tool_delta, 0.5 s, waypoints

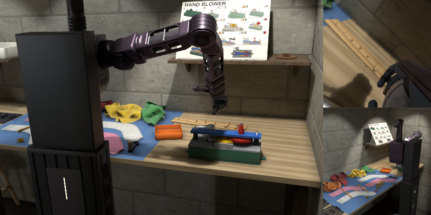R 216 450 1349, -1 100 -1, 36 1 93, 15, tips 14 20 90, 14 59 91, 5 36 62, -9 34 56, -18 33 50. Base. Camera 579, -1 29 96, 100 4 0

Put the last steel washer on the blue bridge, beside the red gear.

R438667580499499512499t500500500i500500500m500500500r500500499l500500500 B500500500
